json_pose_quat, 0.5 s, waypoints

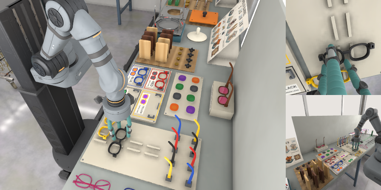R 424 -210 24, 0 0 -100, 50 -87 0, 55. Camera 657 -666 768, -20 67 -72, 96 28 0
{"arm": {"position": [0.424, -0.210, 0.024], "rotation": [0.002, 0.966, 0.258, 0.000], "gripper": 0.055}}

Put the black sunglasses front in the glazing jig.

{"arm": {"position": [0.415, -0.148, 0.052], "gripper": 0.051}}
